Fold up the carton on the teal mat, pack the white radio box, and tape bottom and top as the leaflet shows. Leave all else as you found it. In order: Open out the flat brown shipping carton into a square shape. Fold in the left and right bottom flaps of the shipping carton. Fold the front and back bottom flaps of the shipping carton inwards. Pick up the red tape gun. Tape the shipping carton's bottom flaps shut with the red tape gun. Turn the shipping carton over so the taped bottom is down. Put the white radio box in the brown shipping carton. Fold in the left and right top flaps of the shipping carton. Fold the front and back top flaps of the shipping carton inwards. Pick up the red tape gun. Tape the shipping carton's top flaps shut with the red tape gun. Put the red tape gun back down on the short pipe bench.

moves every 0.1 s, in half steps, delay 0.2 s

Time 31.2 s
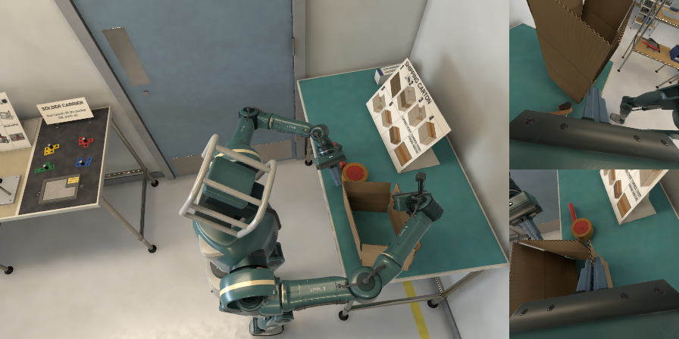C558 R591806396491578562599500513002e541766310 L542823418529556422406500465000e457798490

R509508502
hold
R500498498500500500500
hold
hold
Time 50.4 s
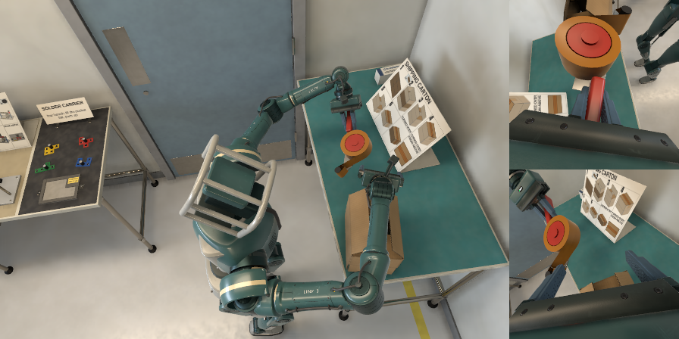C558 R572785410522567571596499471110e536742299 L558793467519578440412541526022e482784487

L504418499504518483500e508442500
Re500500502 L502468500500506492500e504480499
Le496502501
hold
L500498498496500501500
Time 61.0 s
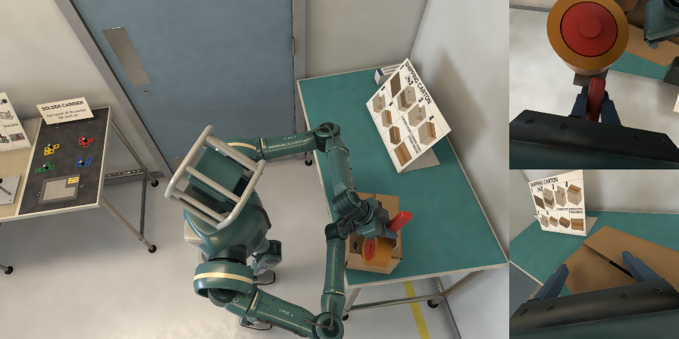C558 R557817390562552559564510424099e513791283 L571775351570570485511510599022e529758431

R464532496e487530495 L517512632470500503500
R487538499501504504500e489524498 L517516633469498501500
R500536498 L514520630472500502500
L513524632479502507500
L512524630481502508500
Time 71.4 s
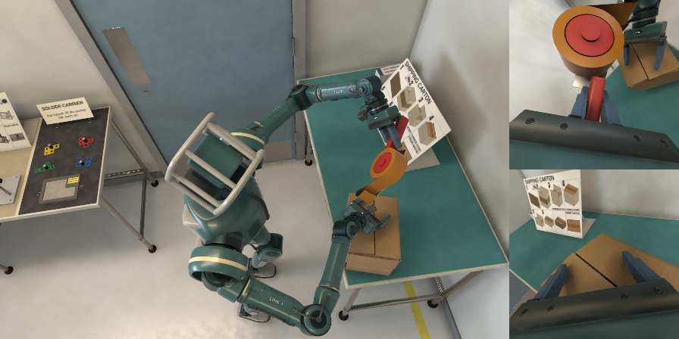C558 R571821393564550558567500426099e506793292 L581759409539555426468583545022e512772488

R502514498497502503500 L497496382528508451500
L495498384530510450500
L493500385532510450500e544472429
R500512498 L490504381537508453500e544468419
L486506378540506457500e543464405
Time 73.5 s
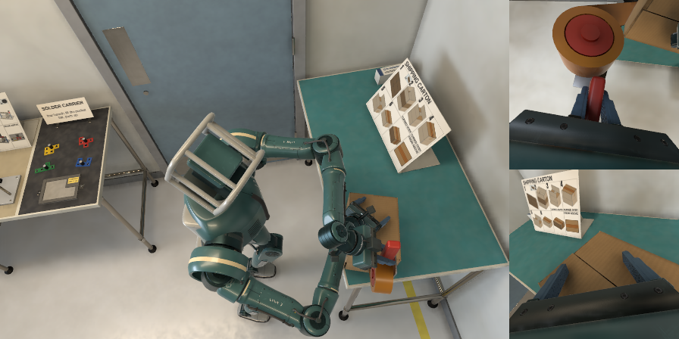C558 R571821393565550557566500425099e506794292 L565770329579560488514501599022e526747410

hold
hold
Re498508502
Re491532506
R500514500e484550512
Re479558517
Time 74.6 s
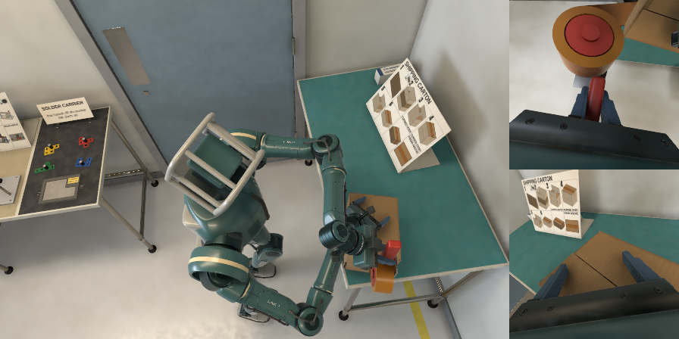C558 R571821393565549558566500425099e501807295 L565770329579560488514501599022e526747410

hold
R500522498 L500534502502500500500
R500528498 L501570504504500499500
R502530498 L502584508506500499500
L503574514
L505546521502500500500
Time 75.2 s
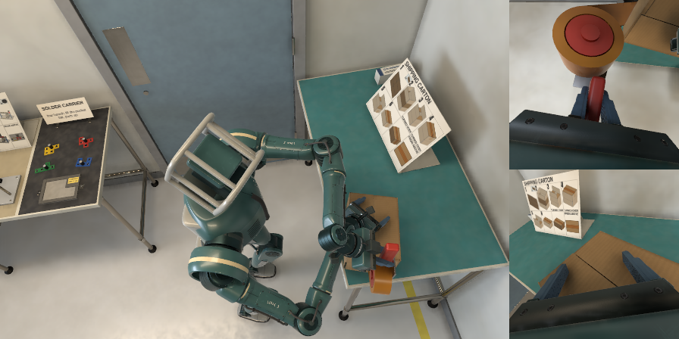C558 R571821393566548558567500425099e500808295 L565780329580559489514498599022e528752410

L506518527
L504502530e510508526
L504500528
L507500523
hold
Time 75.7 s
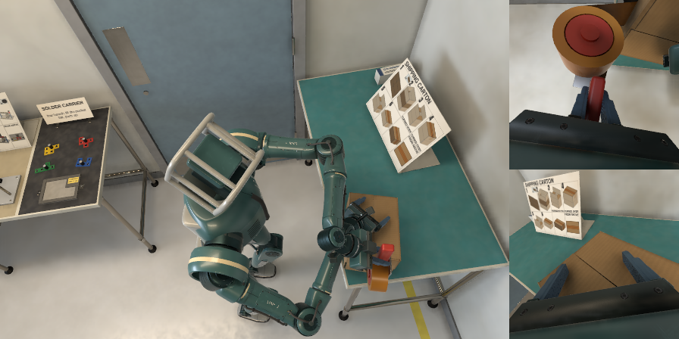C558 R571821393566548558567500425099e500808295 L565788335580559488515499599022e530756417

L506502511
hold
L505498511
L505476513508498500500
L506450517506498501500
L508438519506498499500
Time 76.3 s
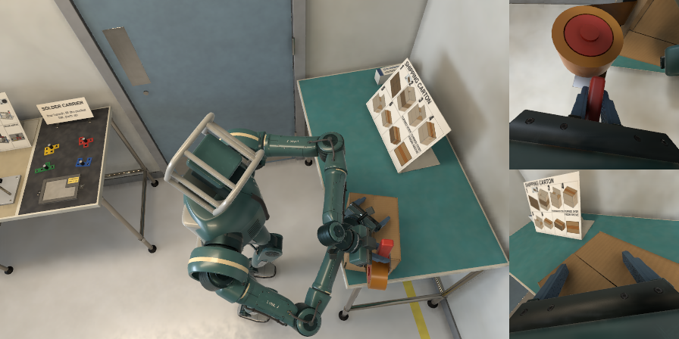C558 R571821393566548558567500425099e500808295 L565787336579560487515502599022e531755419

L509440521505498497500
L508448525506498499500
L509458531504498499500
L509478543498498500500
L511490549490500500500
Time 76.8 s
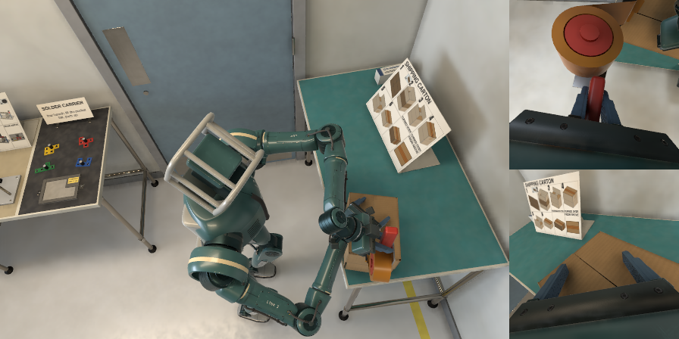C558 R571821393566548558567500425099e500808295 L566773341579560487514503599022e530749423

L509506541490500500500
L505516523492500502500
L502514508
L502506502
hold
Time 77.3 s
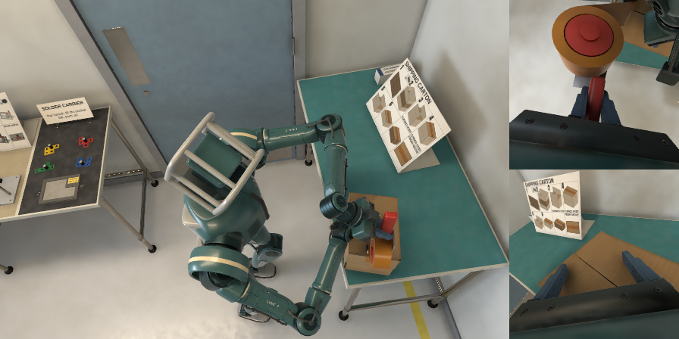C558 R571821393566548558567500425099e500808295 L567773349579559483515509599022e531750433

hold
R475502497496502511500 L505508503
R444478496501506514500 L505508505
R420470491508510519500
R411478485513514520500 L502508510498500500500
R416500482512514518500 L507508552488500501500
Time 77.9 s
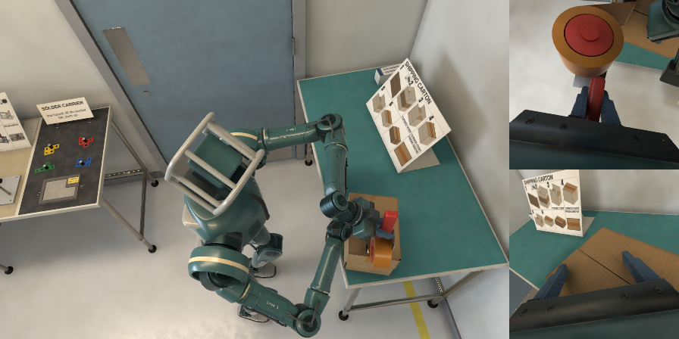C558 R563818392564551557564505423099e498810293 L568773350579559483515509598022e531751433

R433514486509510514500 L516510601476500503500
R462532494504506509500 L522512630469498507500e480552654
R488538501 L521516633469498507500
R498536500 L520520629470500504500
L522522626472500504500
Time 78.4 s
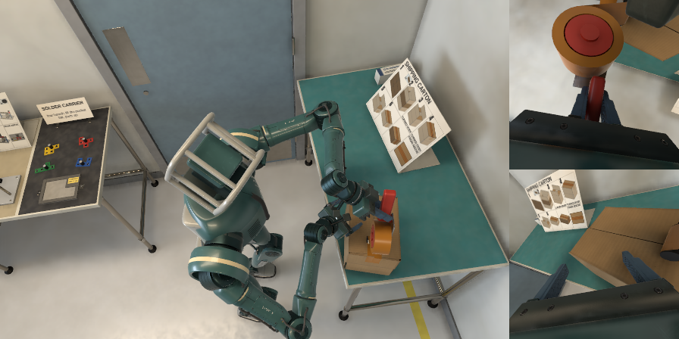C558 R547819389565552556556518419099e492817290 L570774370577557471514529595022e527760463

L523524624474498504500
L522526618479498505500
L521526614480500504500
L520528612482500504500
L520530612484498501500
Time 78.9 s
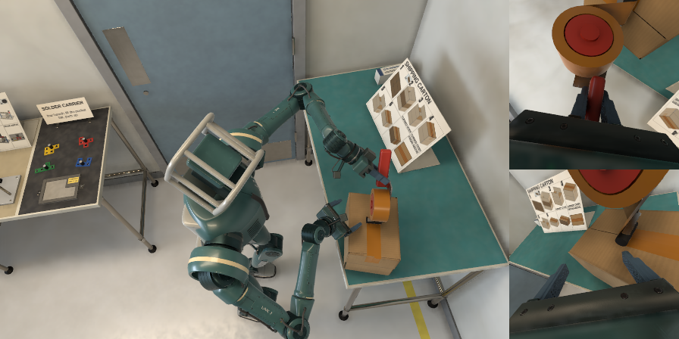C558 R547819389566551555556515419098e491817291 L575778404574549454512557581022e505770495

L518532611484498503500
L518534609484500503500
L519534604486500503500
L518526584494498501500
L513516559502498500500
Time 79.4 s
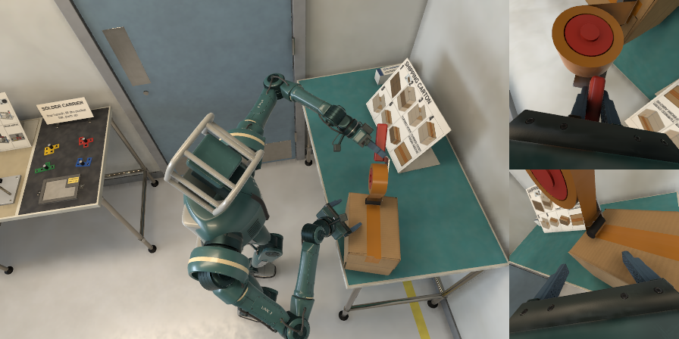C558 R547819389566551555556515419098e491817291 L578783429573540445511573567022e481771508

L509512541
L510508535502500500500
L508512525494500501500
L505524515492500500500
L503522497
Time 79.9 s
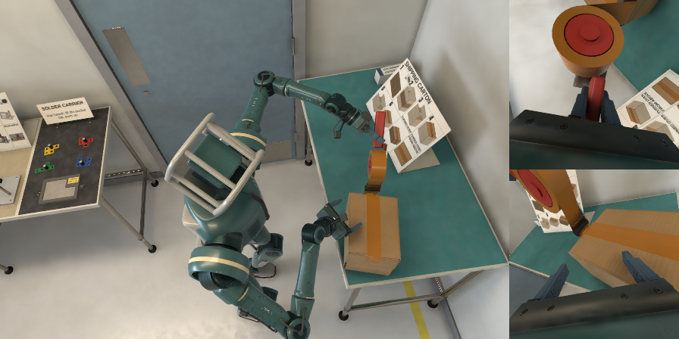C558 R547819389566551555556515419099e491817291 L581786442573540445510574567022e476770510

L500510484494500501500
L498504474
L499504476494500501500
L500502484
hold
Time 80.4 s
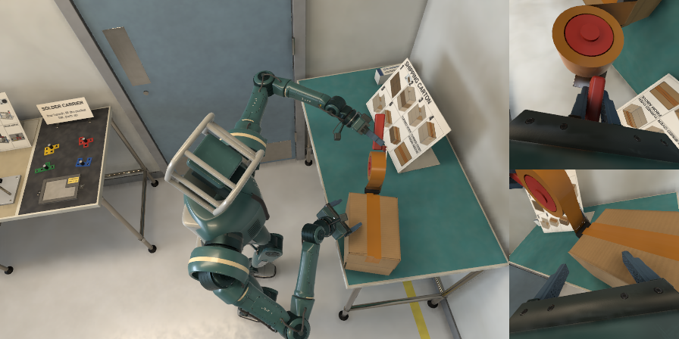C558 R547819389566551555556515419099e491817291 L580790440573539443510576564022e477771510

hold
hold
L500498490
L501498485
hold
hold
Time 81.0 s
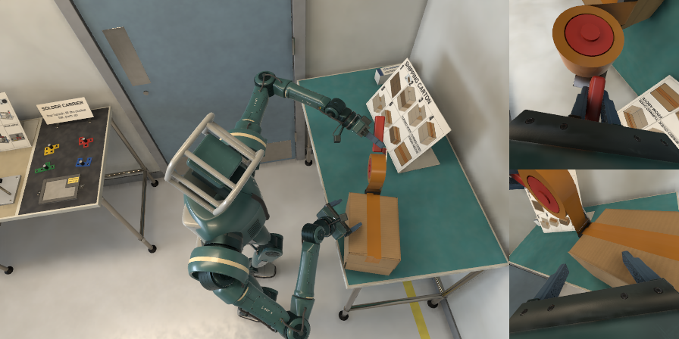C558 R547819389566551555556514419099e491817291 L580790438573539444510575565022e477771509

hold
L500516490
L500532490
L499542488
L499536486492502502500
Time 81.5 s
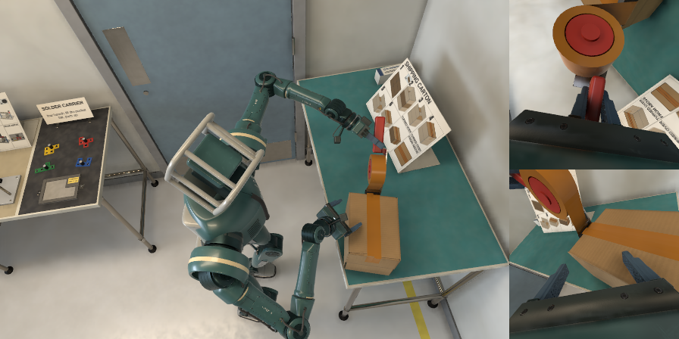C558 R547819389566551555556514419099e491817291 L580793438573539445510575566022e477771509

L499514478502502502500
L497488470512500499500
L498472462518500498500
L497472458520500498500e533496491
L496474454520500498500
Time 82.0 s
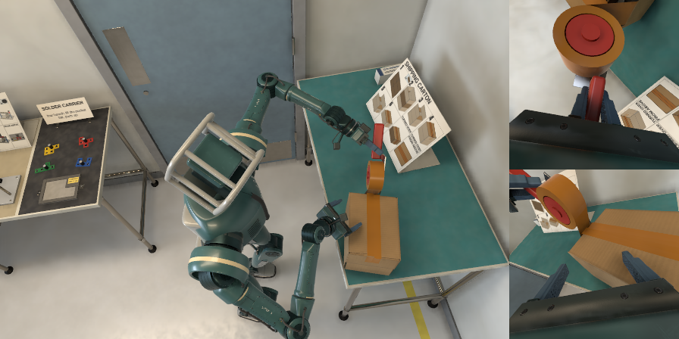C558 R547819389566551555556515419098e491817291 L580796434574543449511568573022e481772508

L496476454518500498500
L497484466508500498500
hold
hold
hold
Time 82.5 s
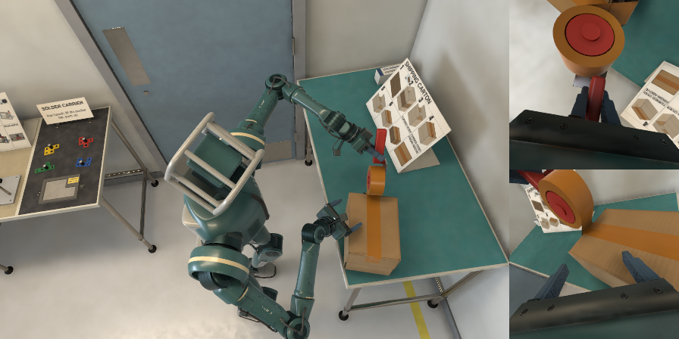C558 R547819389566551555556514419099e491817291 L579791427575551459512550586022e488772505

R498488500e516482500 L516468525481496508500
R498450500 L532436554472490514500
R500446502 L547416557463480520500
R497476503 L553422536459474527500
L561446515456472532500
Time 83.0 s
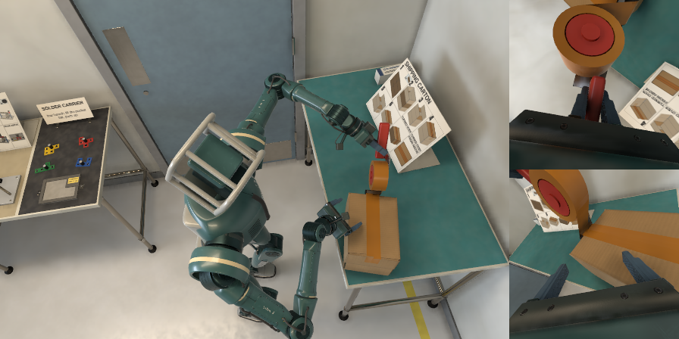C558 R547813389564554555555517419099e496812291 L583783433573552456504561579022e488770505

R502500498 L563476507456470534500
L564508500457470536500
L562530495459470538500
L563552488461470537500e551506462
L564564484461470535500e549506461
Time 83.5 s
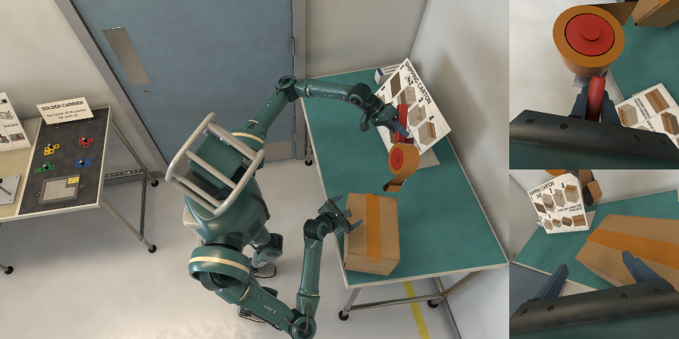C558 R547812389563554555555519419099e496812291 L600776436568557454464580547022e503770497

L565574480459468536500e549518454
L566578473460466533500
L568588465462462531500
L565594459463458529500
L545602463467458528500
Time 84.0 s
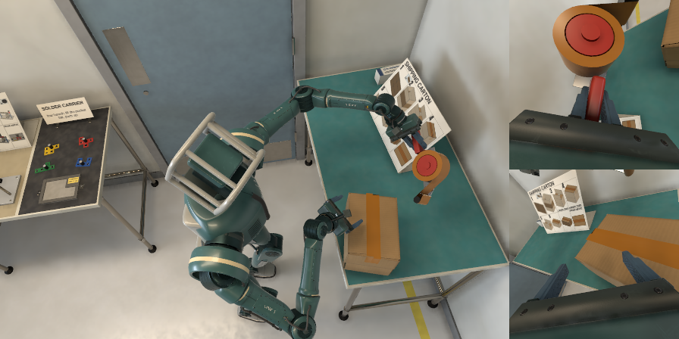C558 R547812389563554555555518419099e496812291 L617794431562563453430571503022e516774483

L522604471470458529500
L495610479470456531500
L474610485470458533500
L455612491473460535500
L448612495473460537500
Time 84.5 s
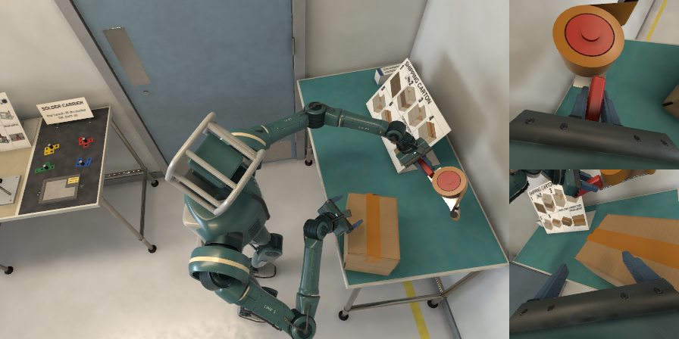C558 R547812389563554555555519419099e496812291 L624822423560569460422543455022e521783474

L442612496473460537500
L442614496475460534500
L456606497483472524500
L475590497488486513500
L489566498495494503500
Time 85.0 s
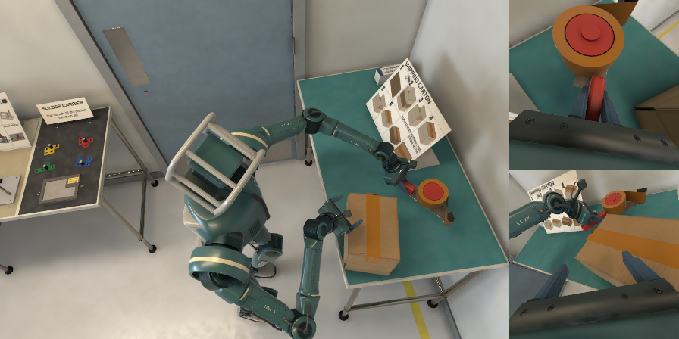C558 R547812389563554555555519419099e496812291 L610855422549580464438503422022e518793474

L496546499
L500520500
L500506500500498498533
L502498500
L500500500500500500500
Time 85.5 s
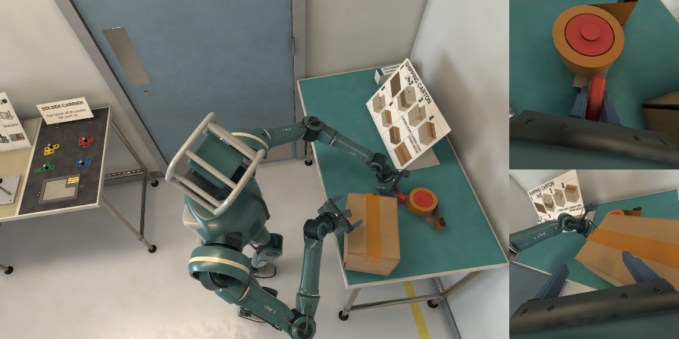C558 R547812389563554555555519419099e496812291 L609866422548580464440500420024e518798471

L498504502
hold
hold
hold
hold
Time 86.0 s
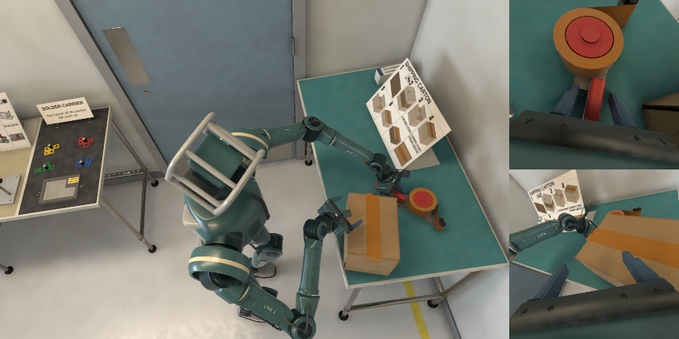C558 R547812389563554555555519419099e496812291 L609866422548580464440500420055e518798471

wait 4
L498500500
hold
hold
hold
R500446500 L488464509
R500392500 L475428518e483456555
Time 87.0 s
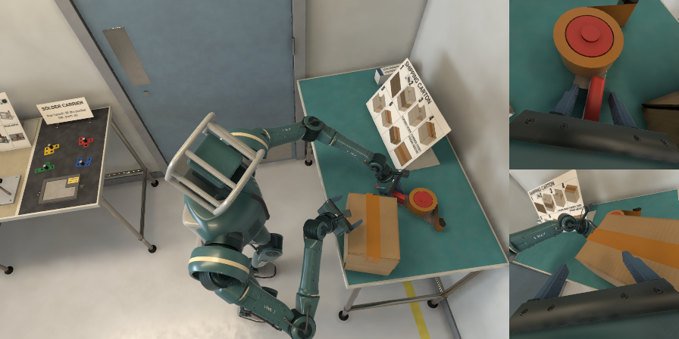C558 R547812389563554555555519419099e496812291 L609866422548580464440500420055e518798472

R497366503 L472408522
R496380501 L473408518
R500424500 L482396512
R500472500 L490382508
L497372503
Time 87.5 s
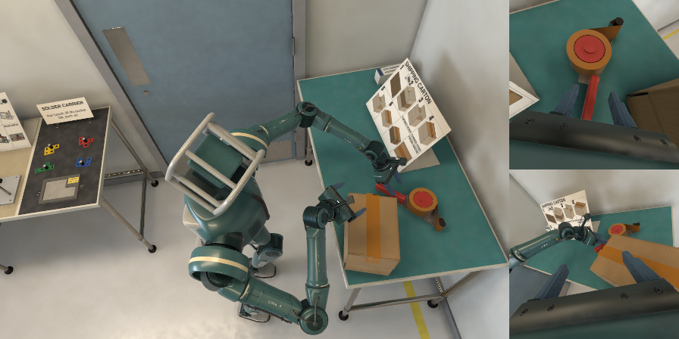C558 R547785389563554555555518419099e506797296 L602844426548580464441500420055e513787484

L500378500
L500420498
hold
L500498500
hold
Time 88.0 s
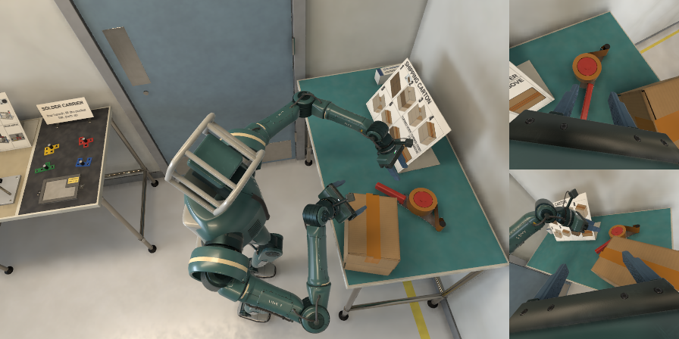C558 R547784389563554555555518419099e507797297 L602820426548580464440500420055e512779487

R500502500 L500502500
R500510500e499506494 L500510500e500504500
R500526500e499522494 L500526500e500520500
R500542500e497538497 L502542500e500536500
R500550500e497546497 L500552500e500544500
R500546500e498544498 L500546500e498542500
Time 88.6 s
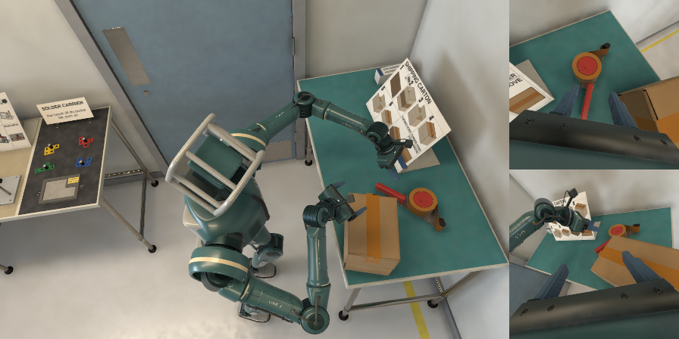C558 R547788389563554555555518419099e506801296 L602824427548580464440500420055e513783487

R500538500e500540500 L500538500e498540500
R500534500e500538500 L500536500e500536500
R500536500e500536500 L500536500e500536500
R500530500e502532500 L500530500e500534502
R500516500e504520501 L500516500e500524502
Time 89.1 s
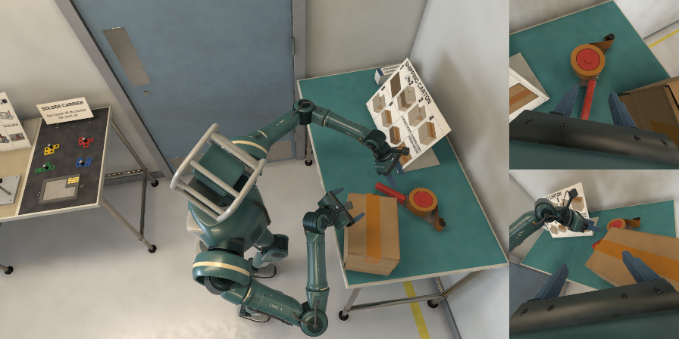C558 R547801389563554555555518419099e506812296 L602837426548580464440500420055e512793487

hold
hold
hold
hold
R510510451504490479460 L480506494482512494460
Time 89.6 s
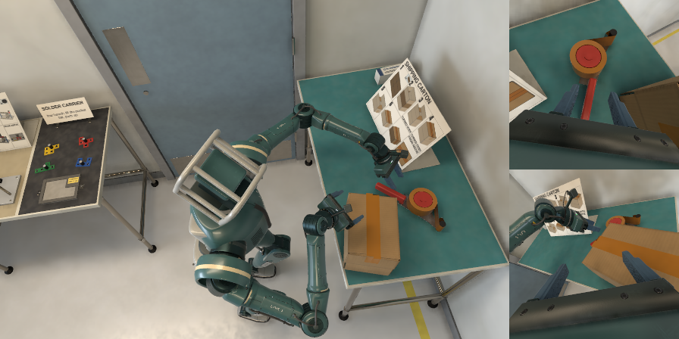C558 R547802389563554555555518419099e506814296 L602838426548580464440500420055e513796487

R517516402507480458460 L460508486464522487460
R520520377513478454460 L452506486458524485460
R519518383517480466460 L454502486458524485460
R521516399525484482460 L459504491460522486500
R522510413530488497460 L461504492465520489500
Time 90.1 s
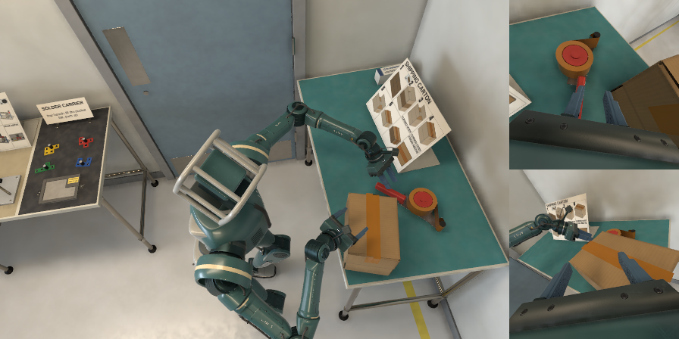C558 R550806369567533567569508428076e483823269 L594840424547565440429487431026e502802495

R523512419532490507460 L463504492469518490500
R527522427531492512460e451498472 L465504491471518490500
R528534432530492514460e462544504 L466504493471518488500
R528550441525490511465e471572529 L463504492467520489500
R529580455513488503500 L455502491463522488500
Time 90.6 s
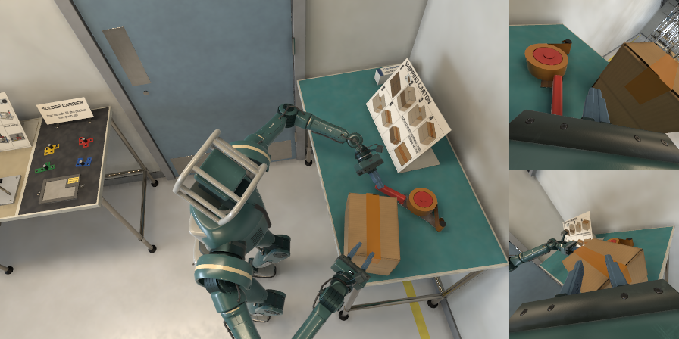C558 R556811347560515579574527439031e466823258 L584840422539539417417476450000e494811498

R532608468501488496500 L456502493463522488500
R532622479492488490500 L473502498477512491500
R526610486489490488500
R513562493492494493500 L500498498
R504522499 L500500498500502500500
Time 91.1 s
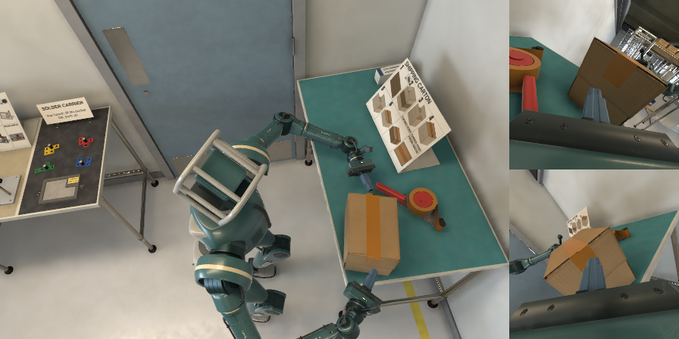C558 R564835337551510585580530448000e465840271 L575841420529512405409474469000e490820497

hold
hold
R495500515500504500500 L501498475500502500500
R492500530500506500500 L499496449500504500500
R495500534 L497494439500504500500
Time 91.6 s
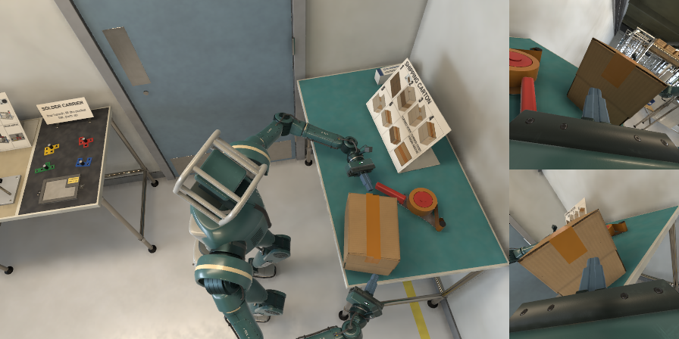C558 R565840338551511586581527448000e465841272 L575841419527512405408474470000e490820496

R500500527500504500500 L496496446500504500500
R501500522 L496498456
R504496518501500504500 L496496470501500504500
R505478511503498522500 L499478486503500524500
R504460507506498544500 L499460496506500544500
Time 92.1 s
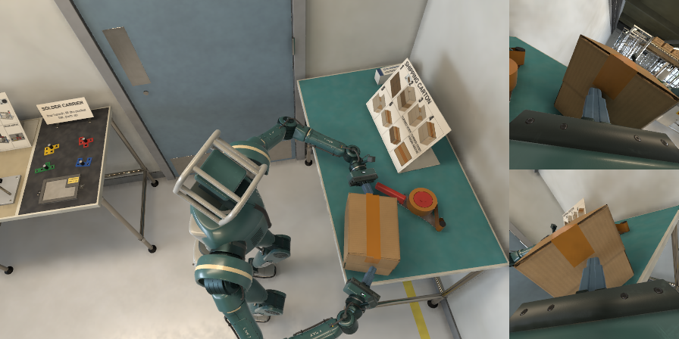C558 R565840345553512584580528446000e465841272 L574840406525512404408473473000e494822493

R504456509508498554500 L500456498506500554500
R502464510510498557500 L500466498508500558500
R502478510510498557500 L500478498508500558500e528454498
R502486510508498558500 L500484498507498558500
R502496510508498558500 L500494498506498556500
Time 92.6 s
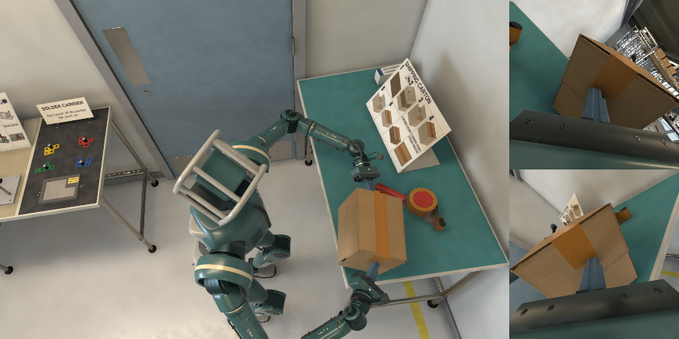C558 R566832345544526586562560450000e475828266 L575832406517527405426440469000e500810495

R502502510508498558500 L500504498506500556500
R504512509508496558500 L500514498507500558500
R504522509508496558500 L497522497507500558500
R503532512508498558500 L498532498507500558500
R503540512508498556500 L497540497505500558500
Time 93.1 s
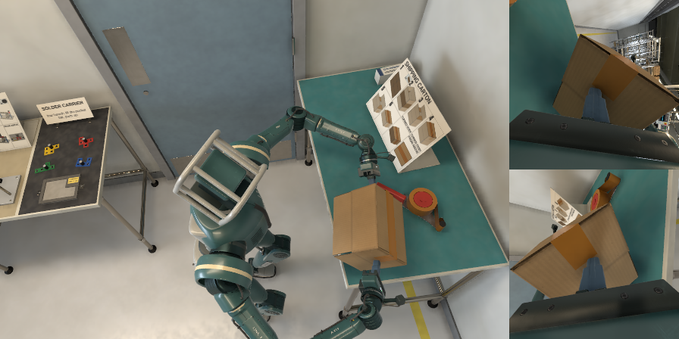C558 R567834346523539589519588456000e485822269 L575833408500539408470412462000e507805490

R502546510508498554500 L499546496504500556500
R502550510507498552500 L499550496505500552500
R502548510508498545500 L499550496506500544500
R501544506506498536500 L498546500504500536500
R496530482 L500528520
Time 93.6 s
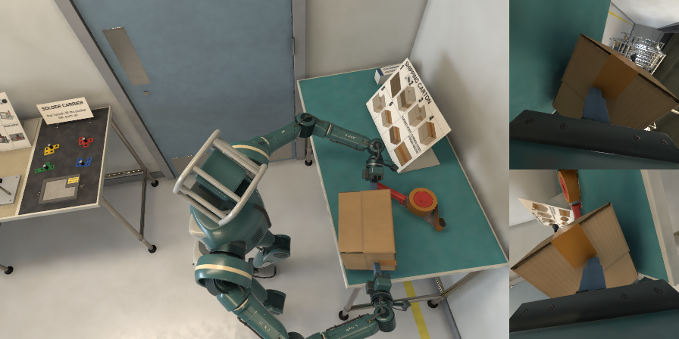C558 R568846347504540592477590462000e493822278 L575845409481540410513411457000e515809480

R493512460500500500500 L503512542500500500500
R495504460496500474500 L505504540496498474500
R500500482494500452500 L504502518494498452500
R501500494493500442500 L503500505493500442500
R501500496493500440500 L503500505495500440500e465498538
